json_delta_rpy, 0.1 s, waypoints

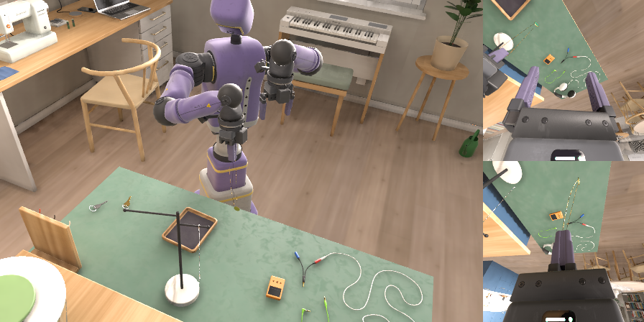R 412 -152 1138, 15 2 -99, -64 76 -8, 0. L 378 -15 1234, 0 0 -100, 0 100 0, 68. Camera 1201 -491 1819, -70 33 -63, 38 92 6

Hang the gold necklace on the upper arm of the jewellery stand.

{"right": {"position": {"x": -0.4, "y": -7.1, "z": 0.1}, "rotation": {"roll": -0.3, "pitch": 0.3, "yaw": 0.9}}, "left": {"position": {"x": -0.4, "y": 0.0, "z": 0.3}, "rotation": {"roll": 0.0, "pitch": 0.2, "yaw": 0.0}}}
